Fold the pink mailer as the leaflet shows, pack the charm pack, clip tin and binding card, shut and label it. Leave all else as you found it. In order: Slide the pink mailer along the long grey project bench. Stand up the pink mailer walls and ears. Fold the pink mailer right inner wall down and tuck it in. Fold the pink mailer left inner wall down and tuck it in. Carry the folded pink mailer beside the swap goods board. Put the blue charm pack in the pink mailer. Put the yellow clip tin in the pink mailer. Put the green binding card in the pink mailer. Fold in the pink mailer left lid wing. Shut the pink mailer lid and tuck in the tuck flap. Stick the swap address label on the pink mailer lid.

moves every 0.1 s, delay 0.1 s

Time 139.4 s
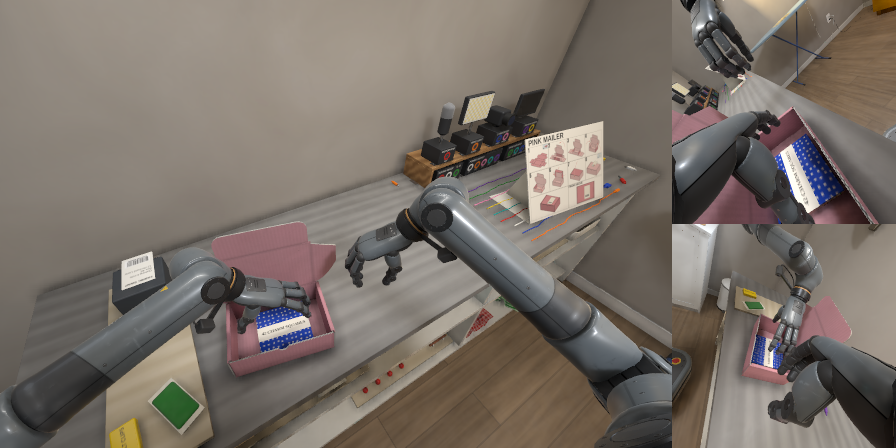C541 R519618344500600500400500506039t516519624i526575625m506575625r485575621e600601283 L462645332500600500406500465096t518521618i531377612m506375613r480375609e392596247

L454500461500493500500
L453501460499493500500
L454500461499493500500
L454501461499492500500
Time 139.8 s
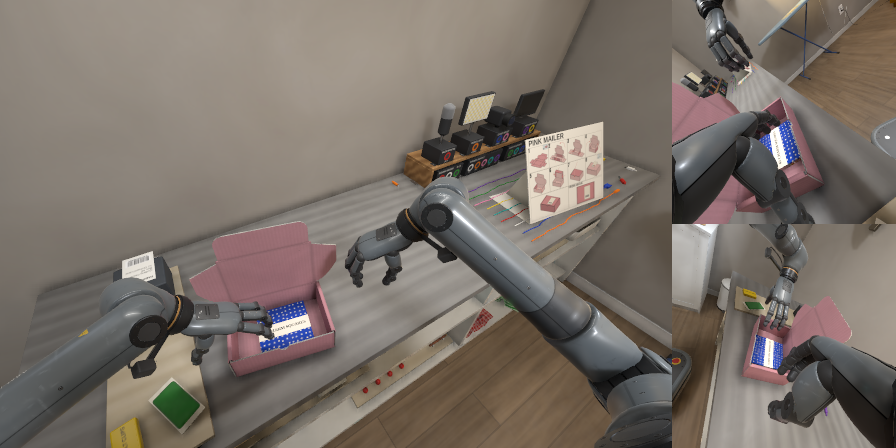C540 R519618344500600500400500506039t516519624i526575625m506575625r485575621e600601283 L443644315500600501410500456096t518521618i531376612m506375613r480375609e381589224

L454501461499492500500
L453501461500493500500
L453500461500493500500e493449458
L454501461499492500500e497444466
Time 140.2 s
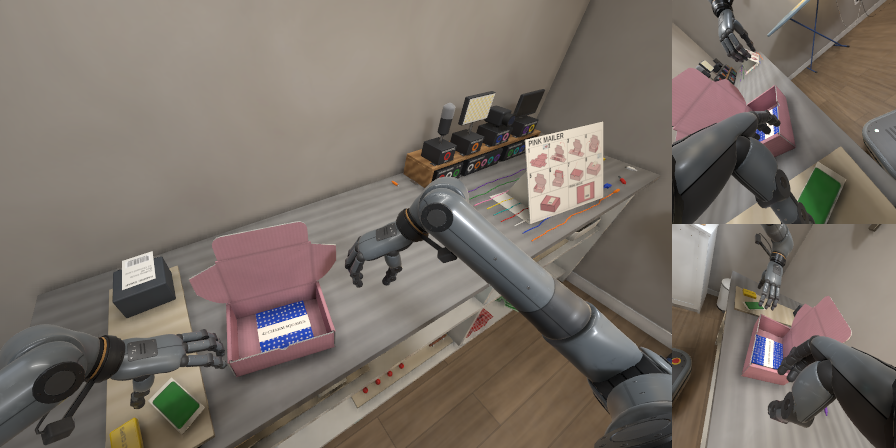C540 R519618344500600500400500506039t516519624i526575625m506575625r485575621e600601283 L423644299500600501416501446096t518521618i531376612m506375613r480375609e377571203

L456501462499493500500
L464501469499494501500
L474500478499496501500
L486500488499498500500
